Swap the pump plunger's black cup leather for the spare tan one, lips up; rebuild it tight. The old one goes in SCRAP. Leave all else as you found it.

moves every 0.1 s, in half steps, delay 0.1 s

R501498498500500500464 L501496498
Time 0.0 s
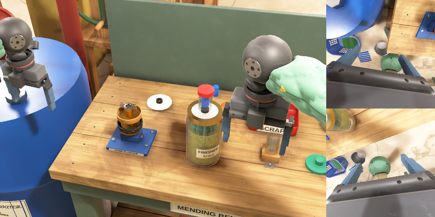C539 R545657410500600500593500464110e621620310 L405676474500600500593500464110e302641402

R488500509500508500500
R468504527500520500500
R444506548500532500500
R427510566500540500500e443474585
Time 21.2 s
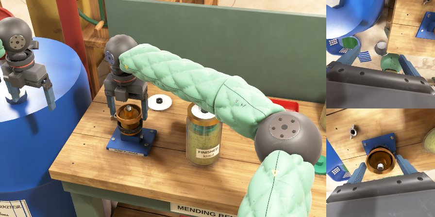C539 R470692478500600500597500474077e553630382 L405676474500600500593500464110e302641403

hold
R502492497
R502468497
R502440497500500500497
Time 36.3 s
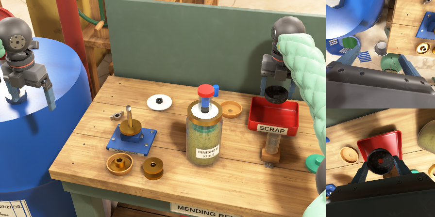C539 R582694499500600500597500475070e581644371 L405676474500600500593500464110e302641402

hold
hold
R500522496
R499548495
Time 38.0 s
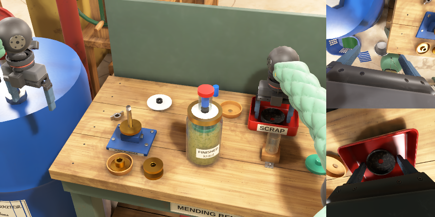C539 R581716499500600500597500475088e585654370 L405676474500600500593500464110e302641402

R498432496500504500510
R476416505500526500500
R450430515500552500500
R428462525500578500500
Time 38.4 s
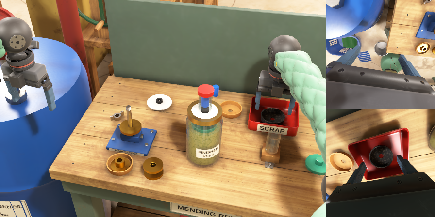C539 R580706499500600500595500468097e583649371 L405676474500600500593500464110e302641402

R413498530500594500500
R410520531500600500500
R409520533502602501500
R426514524502584501500e423520545
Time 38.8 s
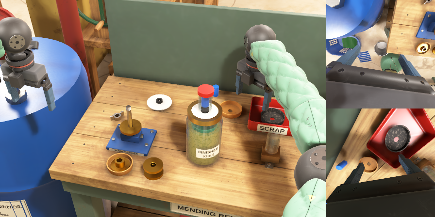C539 R562703506501600500555499417098e571647378 L405677474500600500593500464110e302641402

R442508517502564501500e430518540
R468500507502538501500
hold
R502500497500502500500
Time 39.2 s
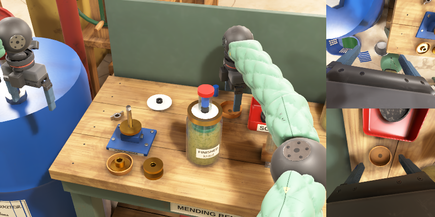C539 R549706510500600500510500401098e563647383 L405676474500600500593500464110e302641402

R502498497
hold
R502500497
R500518496
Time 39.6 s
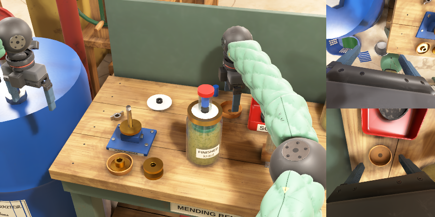C539 R549706510500600500509500400098e562648383 L405676474500600500593500464110e302641402

R499538497
R501546498
R501540498
R502528497
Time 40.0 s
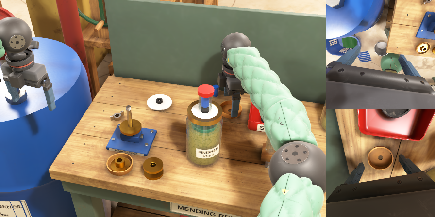C539 R549713511500600500509500400098e563651383 L405676474500600500593500464110e302641402

R500512496
hold
hold
R501496498500500500470
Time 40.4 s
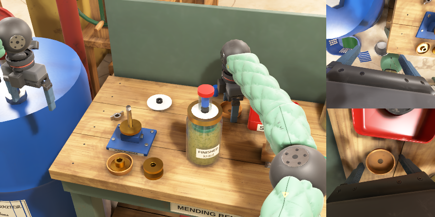C539 R549717511500600500509500400098e563653383 L405676474500600500593500464110e302641402

hold
hold
hold
hold
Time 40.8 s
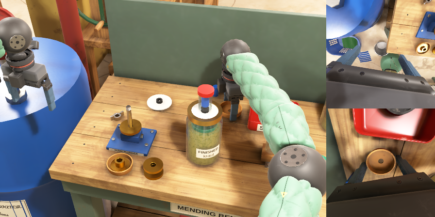C539 R549717511500600500509500400075e563653384 L405676474500600500593500464110e302641402

hold
hold
hold
R497466494500498500497
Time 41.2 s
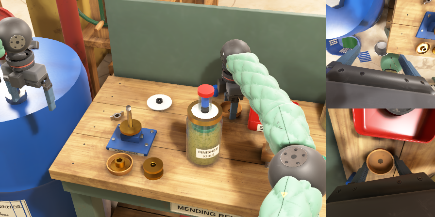C539 R549717511500600500509500400070e563653384 L405676474500600500593500464110e302641402

R487434490502492501500
R458418478502480501500
R429422463500468500500
R410430459500460500500
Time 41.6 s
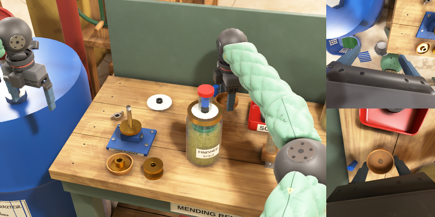C539 R543705508500600500520500402070e564647382 L405676474500600500593500464110e302641402

R404438458500456500500e481468501
R404444458500456500500e477470503
R401440456499456502500
R403440455499456502500
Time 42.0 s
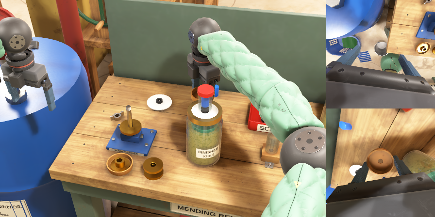C539 R522692500500600501550501413070e565637379 L405676474500600500593500464110e302641402

R403440455500454500500
R402444454500454500500
R399448455498456499500
R397460454497456501500
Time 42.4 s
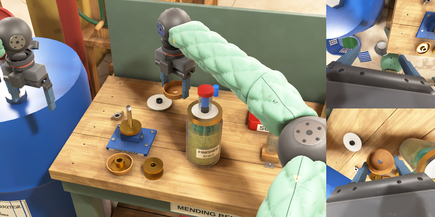C539 R501680490500600501576500434070e562629377 L405676474500600500593500464110e302641402

R391470453499454502500e455492518
R395484453500454500500e456496516
R398496452500456500500e456506520
R426520464499468502500e468524523
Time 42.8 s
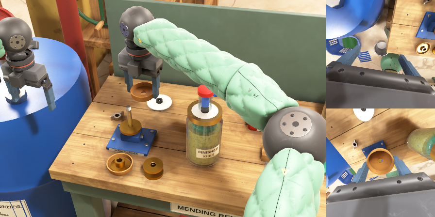C539 R478675481501600500593499464070e556625379 L405676474500600500593500464110e302641402

R457532479499482502500e479530520
R483526490e484524516
hold
R502496497
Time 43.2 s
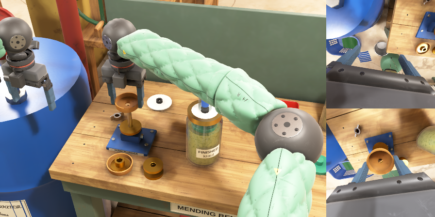C539 R470681477500600500597500475070e553627381 L405676474500600500593500464110e302641403

hold
hold
R503498499
R503502502
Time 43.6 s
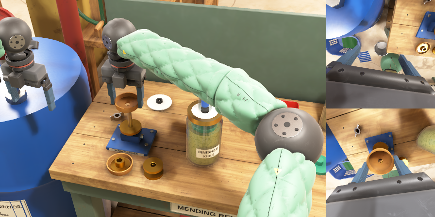C539 R470681477500600500597500475070e553627381 L405676474500600500593500464110e302641402

R503506499
R501508498
R502512497
R502520497
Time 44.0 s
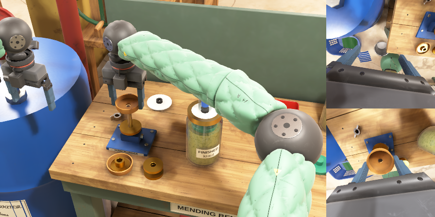C539 R470683478500600500597500475070e553628381 L405676474500600500593500464110e302641403

R501530498
R501540498
R502550497
R502550497
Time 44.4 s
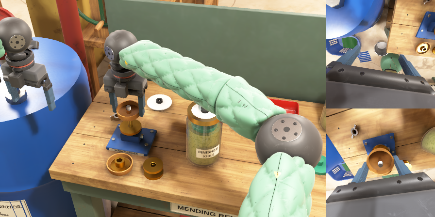C539 R470691478500600500597500475070e554631382 L405676474500600500593500464110e302641403

R499546497
R499536497
R500524496
R502512497502500501528
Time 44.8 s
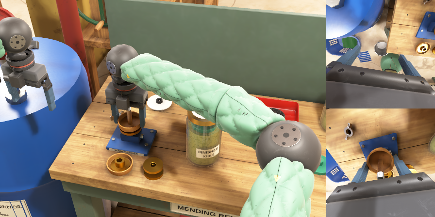C539 R470700478500600500597500475070e555637383 L405676474500600500593500464110e302641402

hold
hold
hold
hold
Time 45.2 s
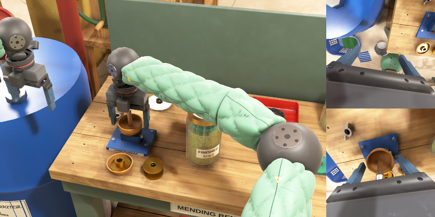C539 R470702478500600500597500475098e556638383 L405676474500600500593500464110e302641402

hold
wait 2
R501468498
R501438498e477478503
R499414497
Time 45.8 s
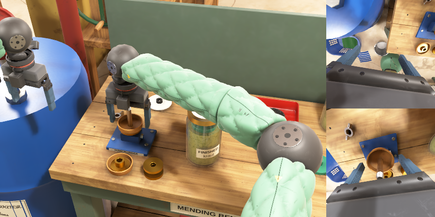C539 R470698478500600501597501475098e556637383 L405676474500600500593500464110e302641402

R502406492498500499484
R514416471
R529438447
R542466427
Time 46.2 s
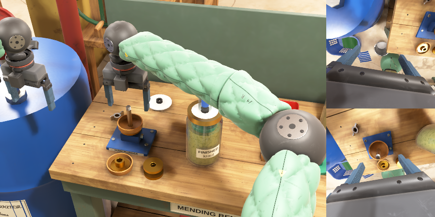C539 R471680474500600500597500475085e555627380 L405676474500600500593500464110e302641403

R548486414e566488462
R549498408
R546506409
R541530422
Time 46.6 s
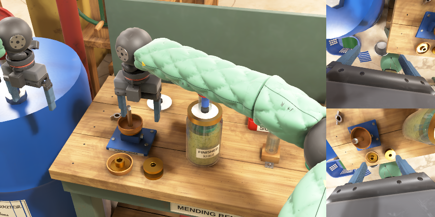C539 R481678457500600500597500475082e571623370 L405676474500600500593500464110e302640403

R536554435
R521578459e531540495
R509590480e513544510
R501578494e498542520
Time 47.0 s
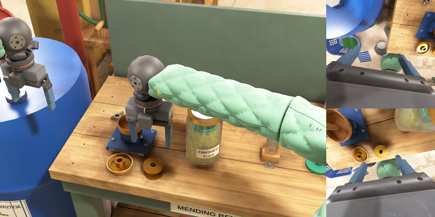C539 R487691445500600500597500475082e583627363 L405676474500600500593500464110e302641402

R501558498
R499528497
R502508497
hold
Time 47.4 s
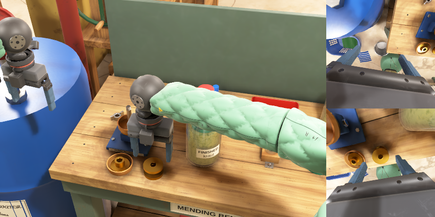C539 R487702445500600500597500475082e584632365 L405676474500600500593500464110e302641402

hold
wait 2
R499498497
R498498499
hold
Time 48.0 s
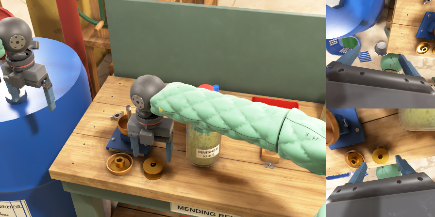C539 R487702445500600500597500475082e584632365 L405676474500600500593500464110e302641402

R501496498
hold
hold
R502518497
R502538497
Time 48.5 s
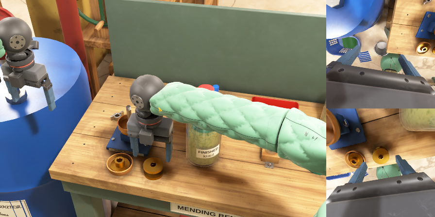C539 R487702445500600500597500475082e584633365 L405676474500600500593500464110e302641402

R502546497
R499540497
R499526497
R499510497
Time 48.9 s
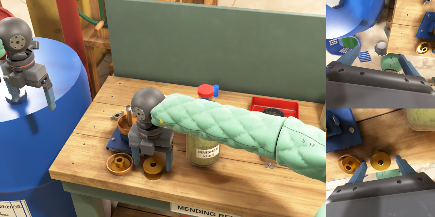C539 R487712445500600500597500475082e585637366 L405676474500600500593500464110e302641402

R502502497
hold
R501498498502500501460
R501498498502500501460
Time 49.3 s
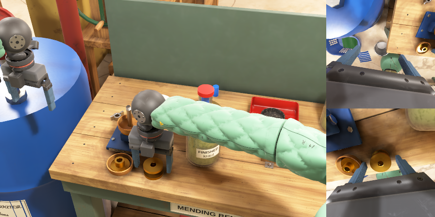C539 R487713445500600500597500475082e585638367 L405676474500600500593500464110e302641402

R501498498500500500460
R501496498500500500460
R501496498500500500490
R501496498500500500490
R501496498500500500490
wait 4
R500464496e489484503
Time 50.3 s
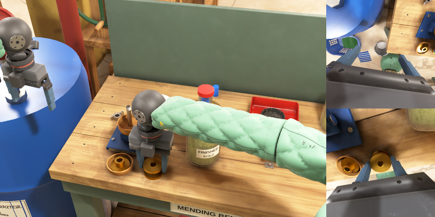C539 R487713445500600500597500475056e585639367 L405676474500600500593500464110e302641402

R500428496
R500396496
R499384497
R500380500e482454494
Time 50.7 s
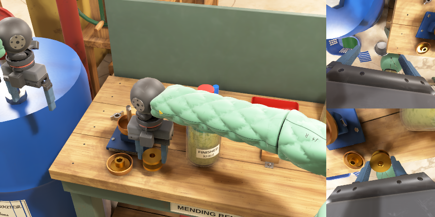C539 R487701445500600500597500475056e585632365 L405676474500600500593500464110e302641402

R497384505e475456499
R485400526e458470517
R470418555e435480536
R459454578e418496554
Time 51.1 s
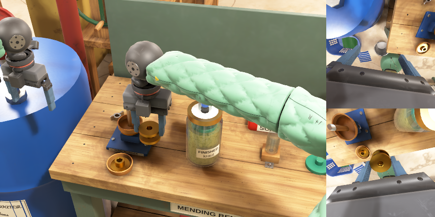C539 R485677448500600500597500475056e580622363 L405676474500600500593500464110e302641402

R451480592e404512565
R449494595e398522568
R451498592503500499500e395526564
R464514569e419532552
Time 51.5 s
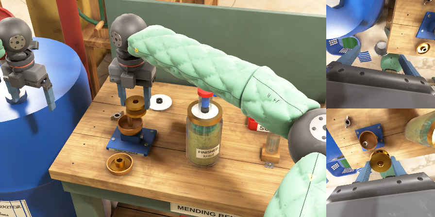C539 R476672467500600499597500475056e562621374 L405677474500600500593500464110e302641403

R479528541e448536537
R492522518e470528524
Re479518516
hold
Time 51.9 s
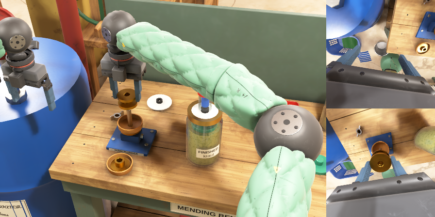C539 R470676478500600500597500475056e552625380 L405676474500600500593500464110e302641403

hold
R502504497
R503512499
R503516499
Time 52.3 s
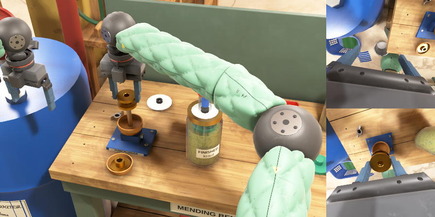C539 R469677478500600500597500475056e552625380 L405676474500600500593500464110e302641402

R502518497
R502526497
R502536497
R501542498
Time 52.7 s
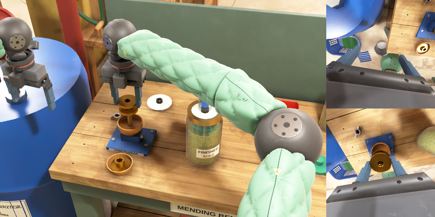C539 R470682478500600500597500475056e553628381 L405676474500600500593500464110e302641402

R499546497
R500540496
R502532497
R502520497e488522512
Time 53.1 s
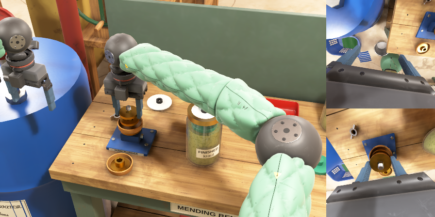C539 R470693478500600500597500475056e554633382 L405676474500600500593500464110e302641402

R499510497500500500526e485514510
R499502497e485512510
Re485512510
hold
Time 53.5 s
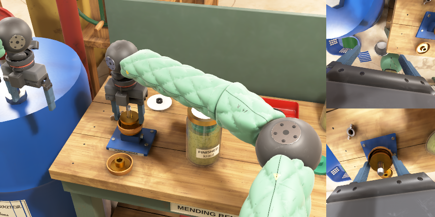C539 R470696478500600500597500475075e555634383 L405676474500600500593500464110e302641402

hold
hold
R502496497
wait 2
R501470498
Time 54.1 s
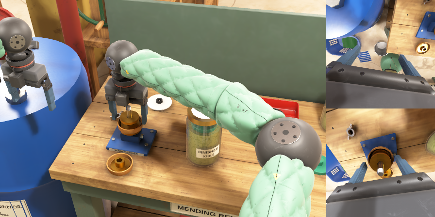C539 R470697478500600500597500475082e555634383 L405676474500600500593500464110e302641402

R502440497
R501416491
R498414480500500500516
R489434452
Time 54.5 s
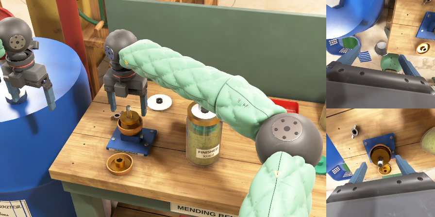C539 R470686478500600500597500475082e554630381 L405676474500600500593500464110e302641402

R480466423e516478484
R478492406e527484481
R478510406e527496486
R482538424499500502500e521516496
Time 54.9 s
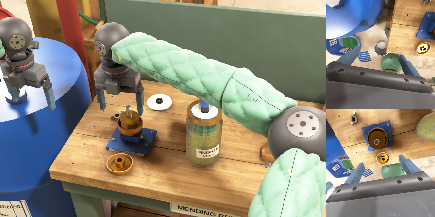C539 R466678464501600501597500475098e559623376 L405676474500600500593500464110e302641403

R487564444e516530505
R493584468e507544516
R498588487e502552520
R500574496e498548520
